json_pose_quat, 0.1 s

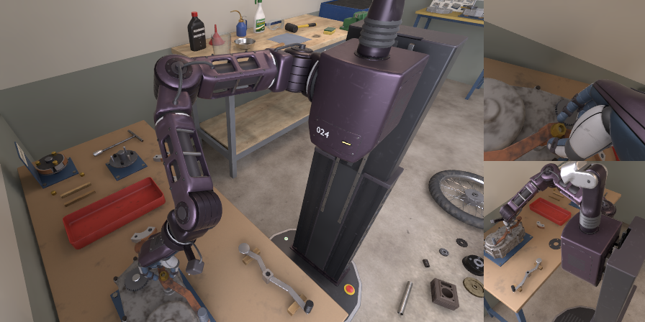R 569 -89 965, 2 5 -100, 77 -64 -2, 12, tips 12 22 104, 15 56 105, 5 37 59, -8 34 52, -18 33 46. Base. Camera 614 199 1490, -52 -54 -66, -72 70 -1
{"arm": {"position": [0.569, -0.089, 0.965], "rotation": [0.021, -0.905, -0.424, -0.020], "gripper": 0.012, "thumb": [0.012, 0.022, 0.104], "index": [0.015, 0.056, 0.105], "middle": [0.005, 0.037, 0.059], "ring": [-0.008, 0.034, 0.052], "little": [-0.018, 0.033, 0.046]}, "base": [0.000, 0.000, 0.000]}

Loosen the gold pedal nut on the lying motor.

{"arm": {"position": [0.570, -0.090, 0.966], "rotation": [0.006, -0.988, -0.151, -0.023], "gripper": 0.005, "thumb": [0.012, 0.028, 0.104], "index": [0.013, 0.053, 0.105], "middle": [0.005, 0.037, 0.062], "ring": [-0.008, 0.033, 0.055], "little": [-0.018, 0.033, 0.050]}}
